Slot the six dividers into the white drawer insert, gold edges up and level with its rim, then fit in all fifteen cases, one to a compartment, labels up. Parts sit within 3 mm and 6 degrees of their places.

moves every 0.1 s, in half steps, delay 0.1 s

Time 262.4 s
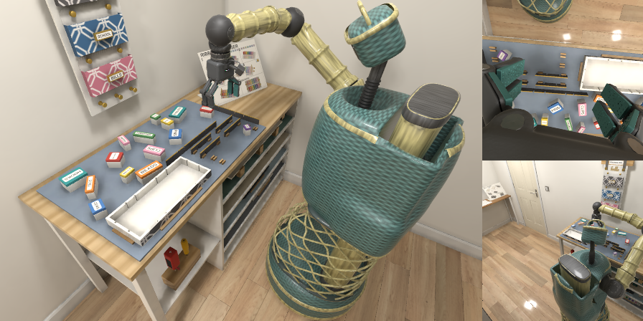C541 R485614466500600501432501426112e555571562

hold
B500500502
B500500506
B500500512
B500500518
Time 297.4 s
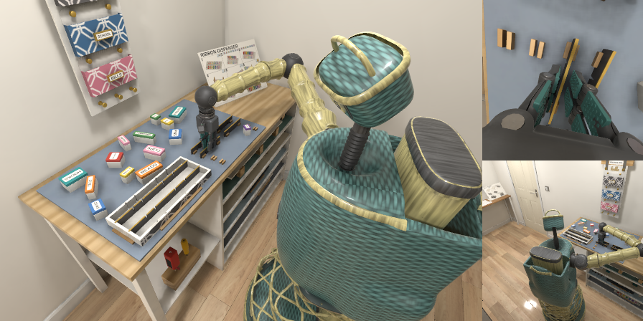C541 R469679485500600501414500551012e562617561

hold
hold
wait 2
R500480500
R500458500e502492498
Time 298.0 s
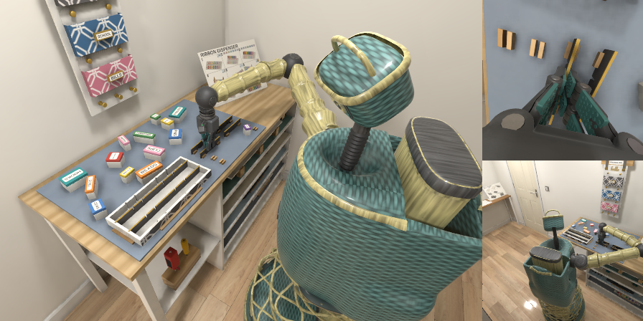C541 R469679485500600501414500551003e563618561

R499438496e499486496
R496432491500504500500e492478493
R486448472500516498500
R473470451500528498500
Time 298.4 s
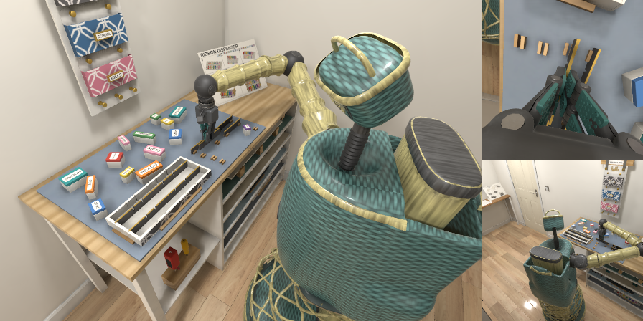C541 R468666484500600500416499554003e563614560

R460488427500536500500
R451496406500542500500
R444500395500546500500e393452450
R441500390498546500500e391454442
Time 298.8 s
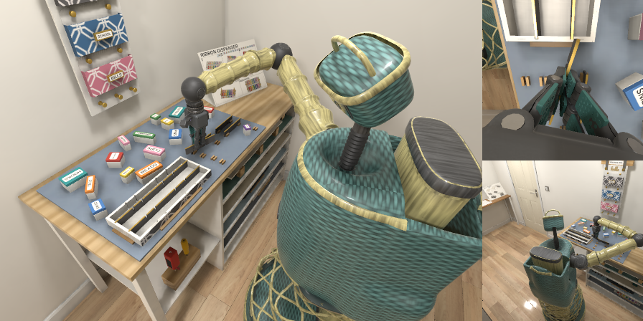C541 R459663467501600501435500576003e546604554

R443500390498546502500e396454435
R444500392498546502500e401456429
R443500390498546500500e403460423
R443500390498546500500e406462416
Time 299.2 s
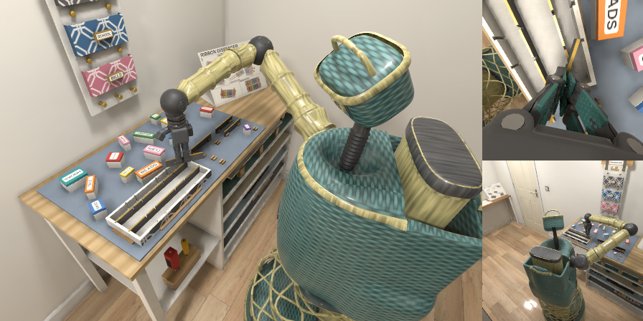C541 R446663443501600501466500594003e522594539

R441500390500546502500e411466413
R442498392500546502500
R444498392498546502500
R444498393498546500500
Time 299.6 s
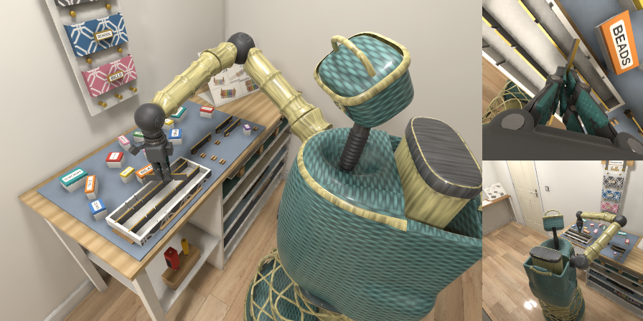C541 R433663419501600501500499600003e502585519

R448500403498546500500
R455502414498546502500
R465506432498542502500e463490432
R472512449500538502500e470498447
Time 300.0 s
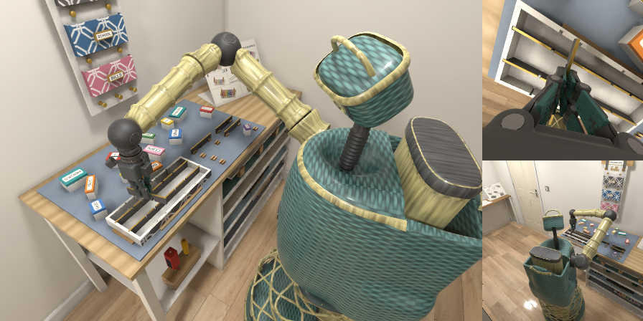C541 R422664399501600501535499594003e488580498

R481522467500526500500e478502464
R488526480498516500500e486506481
R494518491e492506493
Re498502498
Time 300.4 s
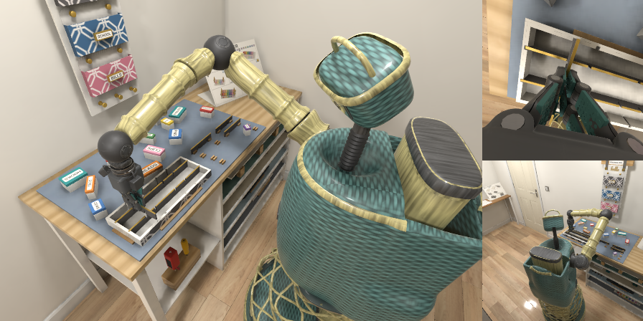C541 R418669392501600500551500586003e482580489

hold
R502500500
hold
R500500500
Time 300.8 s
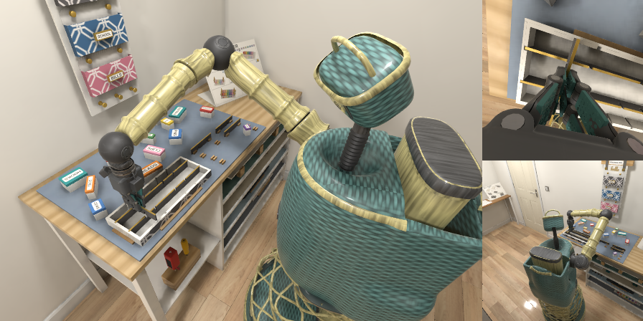C541 R418669392500600500551500586003e482580489

hold
R500504500
R500506502
R500508502
R500510500
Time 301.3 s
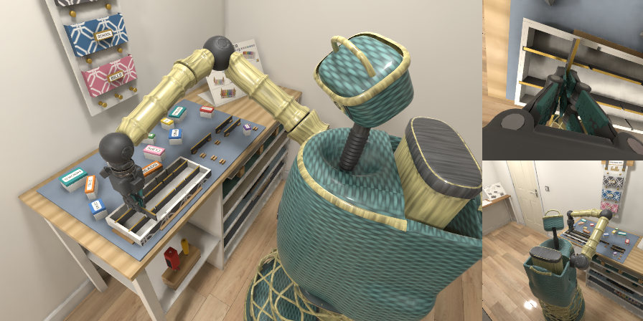C541 R418670392500600500551500586003e482580489

R500516498
R500522500
R500526500
R500526500
